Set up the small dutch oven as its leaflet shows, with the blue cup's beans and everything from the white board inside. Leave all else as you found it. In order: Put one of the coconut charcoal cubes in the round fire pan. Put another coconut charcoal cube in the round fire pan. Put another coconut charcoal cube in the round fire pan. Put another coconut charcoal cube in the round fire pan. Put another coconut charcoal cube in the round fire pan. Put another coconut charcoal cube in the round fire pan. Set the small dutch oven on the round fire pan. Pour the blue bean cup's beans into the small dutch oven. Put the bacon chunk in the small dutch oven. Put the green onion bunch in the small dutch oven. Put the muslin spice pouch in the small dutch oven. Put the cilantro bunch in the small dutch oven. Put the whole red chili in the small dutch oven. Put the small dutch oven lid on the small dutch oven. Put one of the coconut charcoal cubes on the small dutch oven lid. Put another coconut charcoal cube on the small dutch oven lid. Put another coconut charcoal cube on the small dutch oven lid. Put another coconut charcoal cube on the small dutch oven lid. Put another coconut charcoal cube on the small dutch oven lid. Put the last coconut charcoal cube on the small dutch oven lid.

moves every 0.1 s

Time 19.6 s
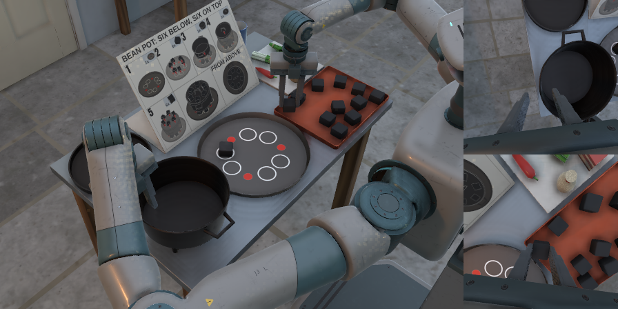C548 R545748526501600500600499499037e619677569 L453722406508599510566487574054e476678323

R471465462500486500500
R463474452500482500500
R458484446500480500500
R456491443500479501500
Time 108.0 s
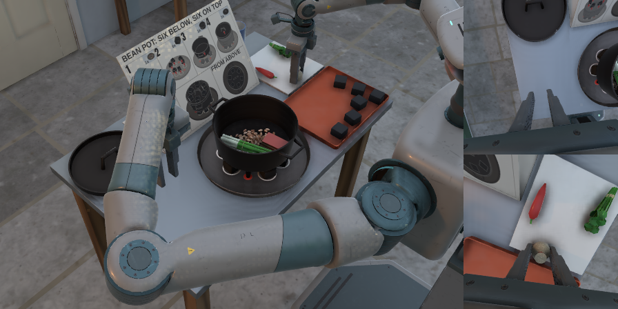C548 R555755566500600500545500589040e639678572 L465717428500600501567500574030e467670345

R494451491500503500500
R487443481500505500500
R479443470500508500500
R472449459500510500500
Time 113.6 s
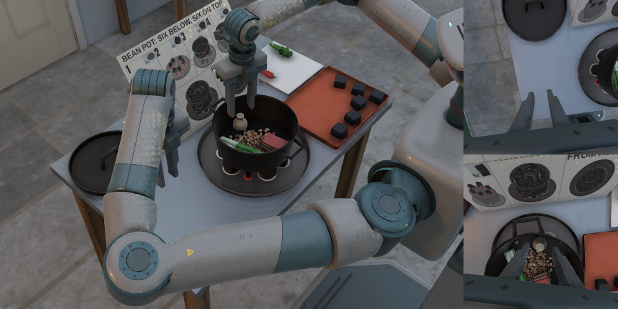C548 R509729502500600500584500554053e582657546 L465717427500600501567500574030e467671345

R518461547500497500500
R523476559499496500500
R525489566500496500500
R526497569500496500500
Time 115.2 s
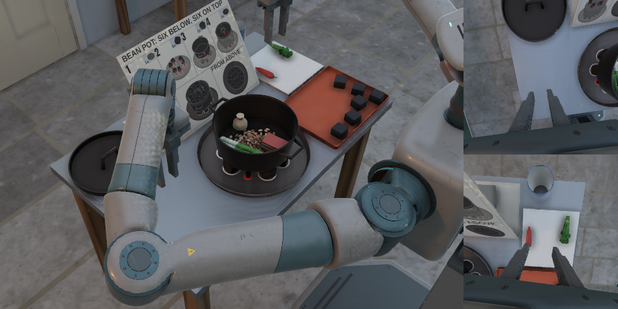C548 R537728584500600499572501569053e621665568 L465717427500600501567500574030e467671345

R523530560501496500500
R520533550501497500500
R514533534501498500500
R508527520
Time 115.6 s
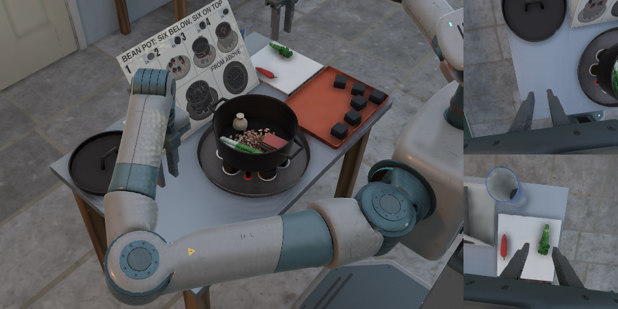C548 R544738601500600499570500572053e623672569 L465717428500600501567500574030e467671345

R504518509
R502508503
hold
hold
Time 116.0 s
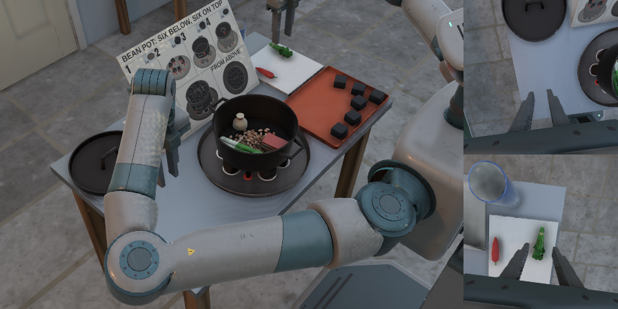C548 R544743603500600500569500572053e623674569 L465717427500600501567500574030e467671345

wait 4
R500499498
hold
hold
R501499499
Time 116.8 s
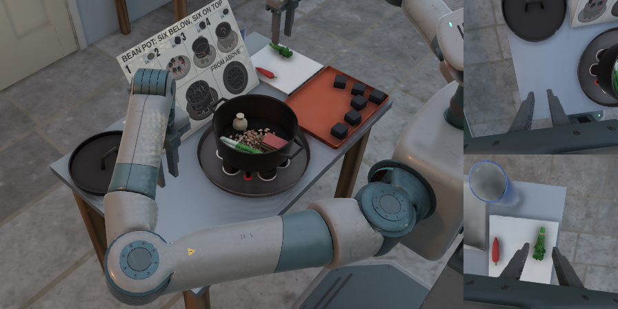C548 R544743603500600500569500572053e623674569 L465717427500600501567500574030e467671345

hold
hold
R501508500
R502517500
R502527501500499500500
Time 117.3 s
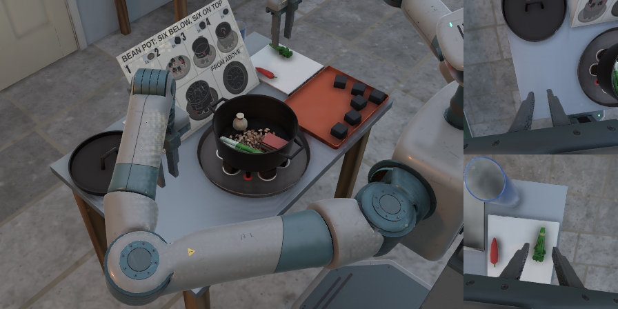C548 R544746603500600500569500572053e623675569 L465717427500600501567500574030e467671345

R502532501
R502530500
R501525499500500501500
R501515499
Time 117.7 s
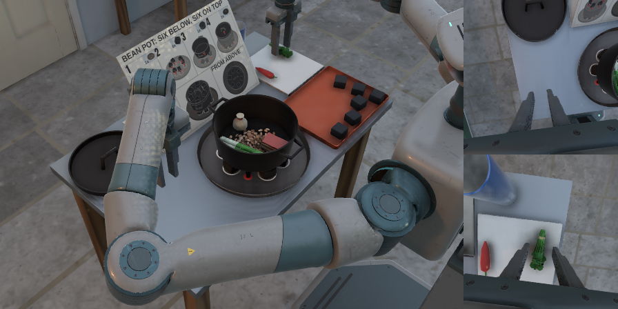C548 R544755603500600500569500573053e623680570 L465717427500600501567500574030e467671345

hold
hold
hold
hold
R501499499500500500497
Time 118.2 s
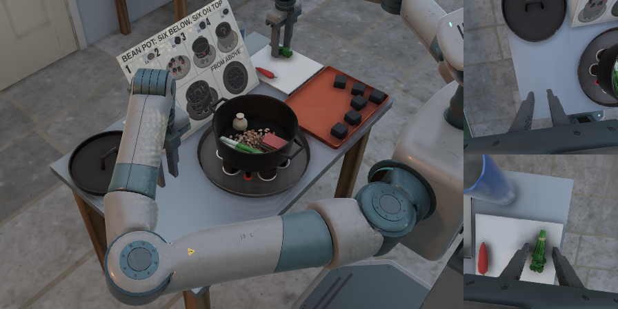C548 R544757603500600500569500573053e623681570 L465717427500600501567500574030e467671345

hold
R501499499500500500497
hold
R501499500500500500497
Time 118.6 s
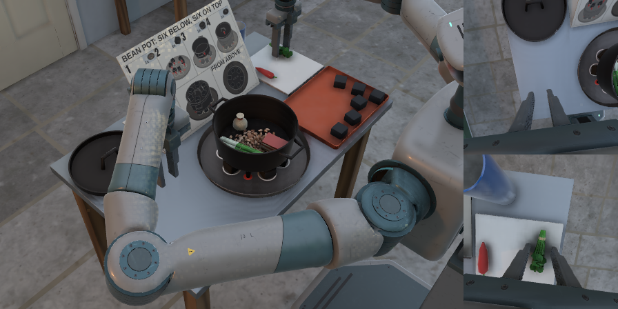C548 R544757603500600500569500573044e623681570 L465717427500600501567500574030e467671345

hold
R501499500500500500497
hold
R501499499500500500497
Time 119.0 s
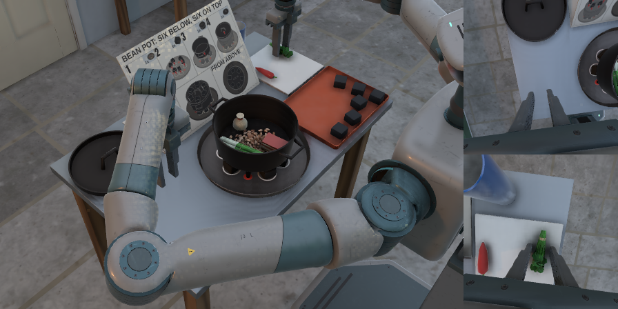C548 R544757603500600500569500573038e623681570 L465717427500600501567500574030e467671345

hold
R501499499500500500497
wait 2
R501499500500500500497
hold
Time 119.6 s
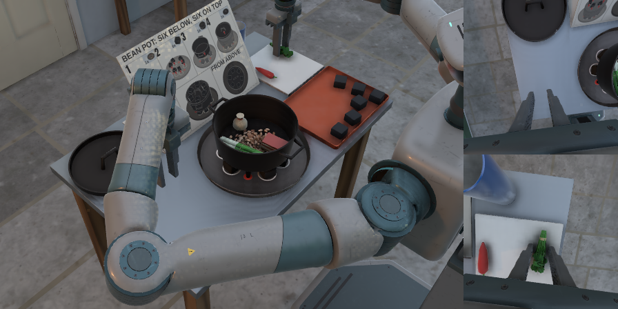C548 R545757603500600500569500573036e623681570 L465717427500600501567500574030e467671345

hold
R501493499
R501481499
R500466495
R498451487
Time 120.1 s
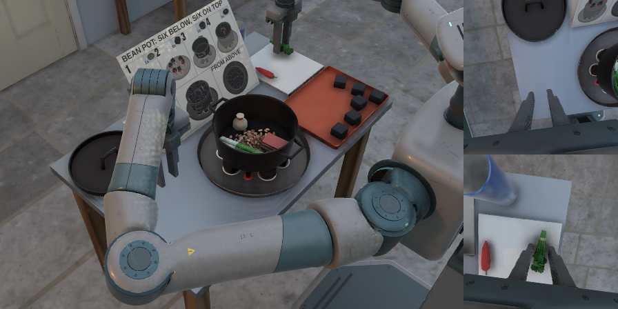C548 R544752603500600500569500573036e623679570 L465717428500600501567500574030e467671345

R496445474e501471498
R494446459e502471498
R493453447e503472497
R492460438
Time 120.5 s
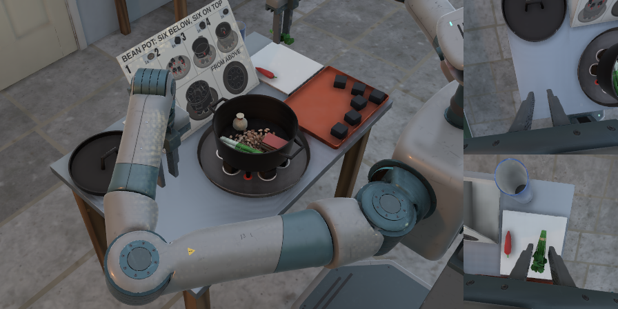C548 R543738595500600500569500572036e625670569 L465717427500600501567500574030e467671345

R491466433
R490470430
R490475428
R489479427
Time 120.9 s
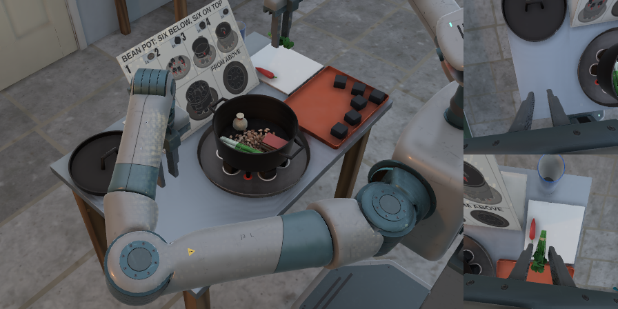C548 R539726571500600501569500572036e625664568 L465717427500600501567500574030e467671345

R489483426
R489487425e478486491
R489490425
R489491425
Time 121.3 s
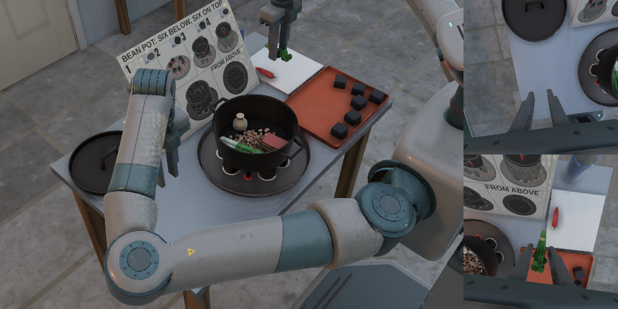C548 R536722549500600501569500572036e619659566 L465717427500600501567500574030e467671345

R489492424
R490493425
R490494425e463488482
R490497425e461489480
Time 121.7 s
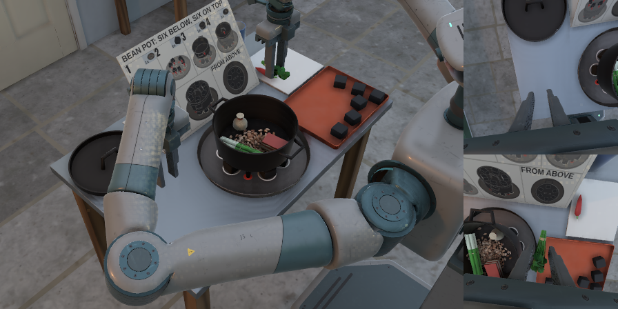C548 R532720525500600500569500572036e609655561 L465717427500600501567500574030e467671345

R490504426e459491478
R490514428
R492529440
R495546458
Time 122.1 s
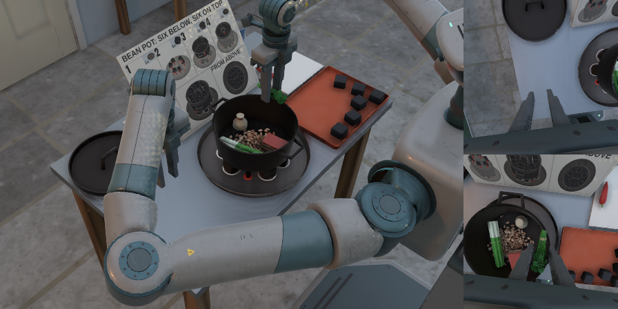C548 R529723502500600501569499572036e596653554 L465717427500600501567500574030e467671345

R498555476
R500554489
R501546495e492527502
R501535498
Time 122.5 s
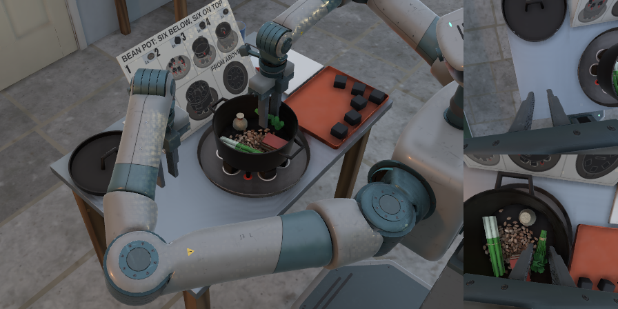C548 R528740497500600500569500572036e590663553 L465717427500600501567500574030e467671345

R501524499
hold
hold
R502501500
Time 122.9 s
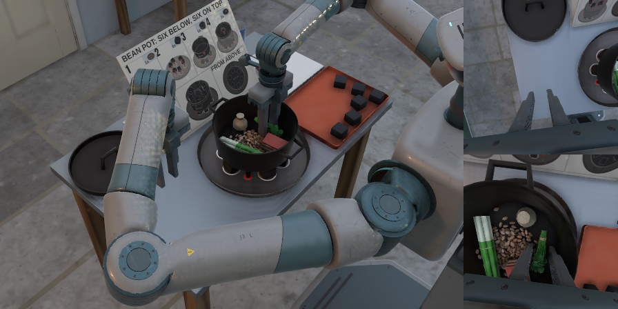C548 R528746496500600500569500573036e590666553 L465717427500600501567500574030e467671345

hold
hold
hold
hold
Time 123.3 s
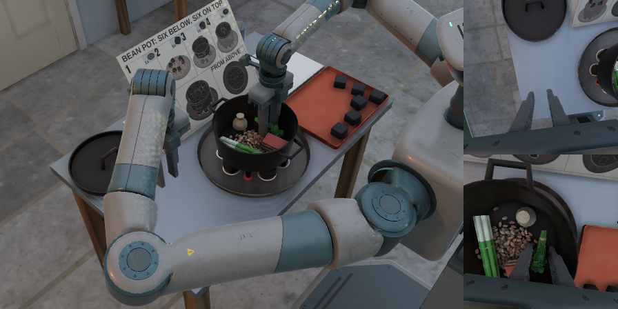C548 R528746496500600500569500573036e590666553 L465717427500600501567500574030e467671345

hold
R502500501
hold
hold
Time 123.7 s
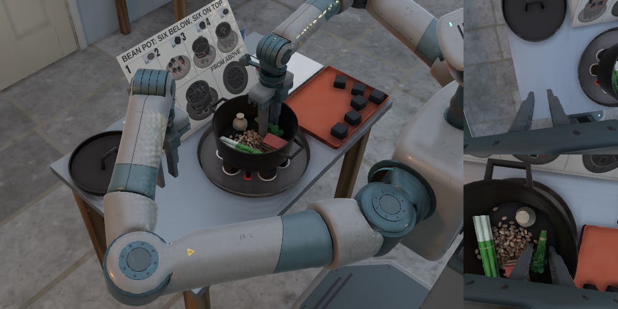C548 R528746496500600500569500573036e590666554 L465717427500600501567500574030e467671345

hold
hold
hold
hold
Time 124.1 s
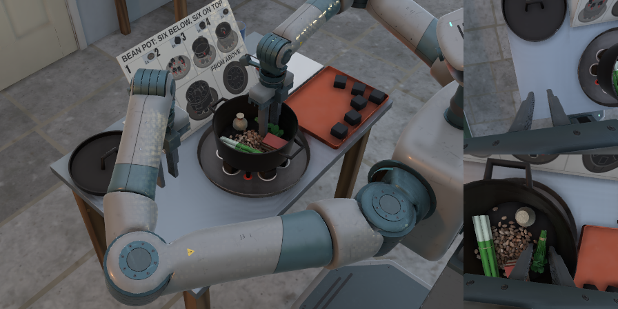C548 R528746496500600500569500573036e590666554 L465717427500600501567500574030e467671345

hold
hold
hold
hold
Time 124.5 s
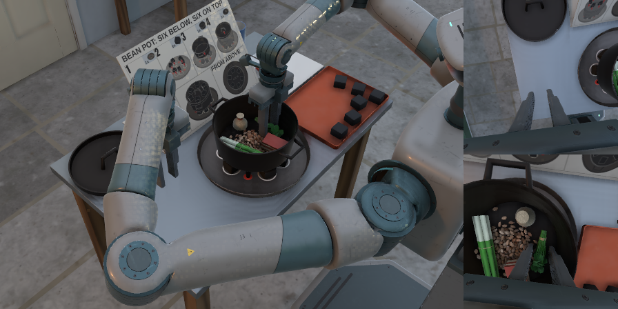C548 R528746496500600500569500573036e590666554 L465717427500600501567500574030e467671345

hold
R501500500500500500510
hold
hold
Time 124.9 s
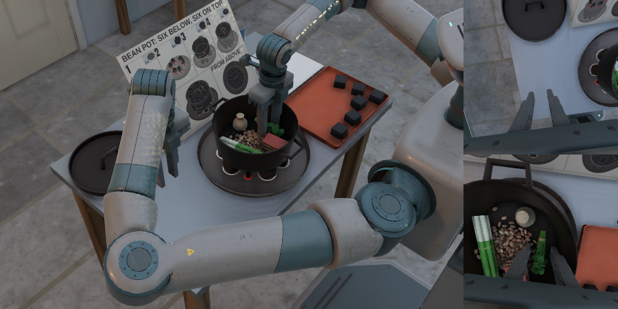C548 R528746497500600500569500573046e590666554 L465717427500600501567500574030e467671345

R501499500
R501495500
R501484500
R501470500
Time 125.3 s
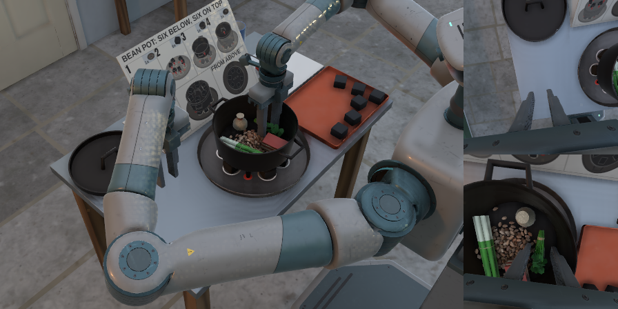C548 R528745497500600500569500573046e590665554 L465717427500600501567500574030e467671345

R501453500
R502442505
R503440519e518468502
R505447536
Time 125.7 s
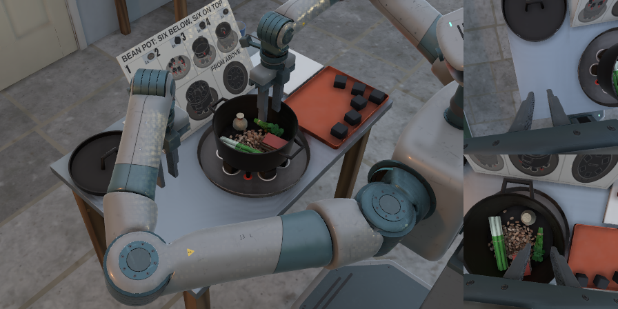C548 R528729498500600500569500573046e593657553 L465717427500600501567500574030e467671345

R507464553500499500500
R508480564
R509493571500498500500
R509502574
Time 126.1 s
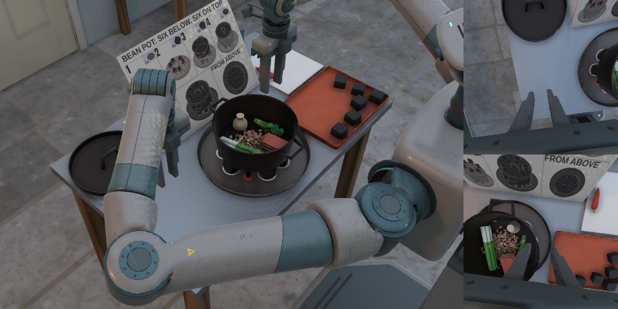C548 R530721516500600499568501573046e604655559 L465717427500600501567500574030e467671345

R509508574e531514517
R509513574501499500500e529514515
R509517573
R509521572501499500500
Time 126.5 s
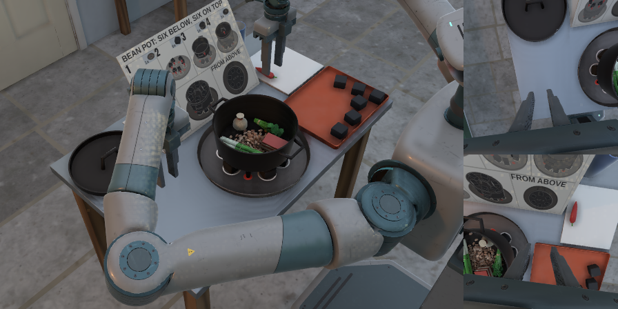C548 R531723537500600499567501574046e613659564 L465717427500600501567500574030e467671345

R508527570501499501500
R508534566501498501500
R507540559
R506544548
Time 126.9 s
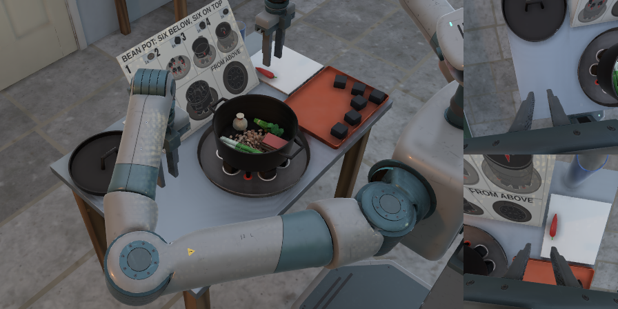C548 R534734560500600499566501575046e619667567 L465717427500600501567500574030e467671345

R505541533
R503534519
R502521509
R501510503501500500500
